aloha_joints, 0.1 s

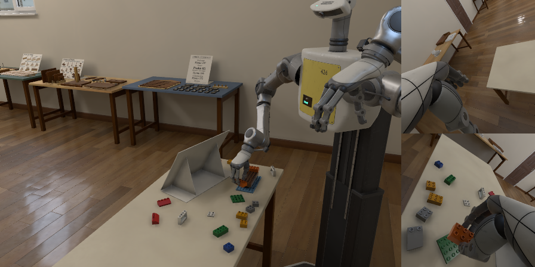R joints -14 67 -59 117 -29 -31 78, 287 -313 108, 0 -1 -100, 93 37 0, 26, tips 15 29 134, 26 71 135, 7 72 135, -11 46 60. L joints -3 83 48 139 93 -99 44, 402 450 666, 0 0 -100, -100 0 0, 104, tips 9 10 133, 25 -112 135, 6 -113 135, -11 -113 131. Torso joints 903. Base. Camera 940 1059 917, -29 -89 -34, -95 32 -2
[-0.051, 1.446, 0.840, 2.431, 1.621, -1.725, 0.767, 1.00, 0.009, 0.010, 0.133, 0.025, -0.112, 0.135, 0.006, -0.113, 0.135, -0.011, -0.113, 0.131, -0.244, 1.171, -1.034, 2.050, -0.511, -0.547, 1.361, 0.25, 0.015, 0.029, 0.134, 0.026, 0.071, 0.135, 0.007, 0.072, 0.135, -0.011, 0.046, 0.060, 0.903, 0.000, 0.000, 0.000]

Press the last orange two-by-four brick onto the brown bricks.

[-0.051, 1.447, 0.838, 2.430, 1.620, -1.724, 0.767, 1.00, 0.009, 0.010, 0.133, 0.025, -0.112, 0.135, 0.006, -0.113, 0.135, -0.011, -0.113, 0.131, -0.310, 1.245, -0.974, 1.998, -0.592, -0.334, 1.347, 0.11, 0.017, 0.058, 0.124, 0.024, 0.057, 0.131, 0.006, 0.058, 0.130, -0.011, 0.046, 0.060, 0.903, 0.000, 0.000, 0.000]
